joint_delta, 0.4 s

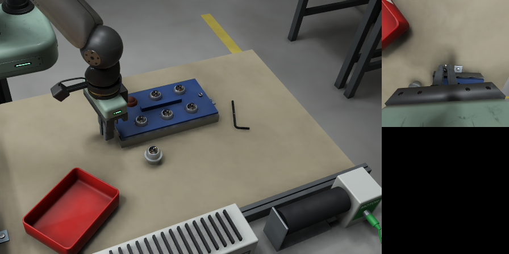R joints -3 36 31 104 -24 47 -52, 495 232 30, 0 0 -100, -99 -14 0, 8. Torso joints 482. Camera 1154 51 751, -60 36 -71, 42 90 9

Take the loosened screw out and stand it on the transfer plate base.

R499503499501498496501492
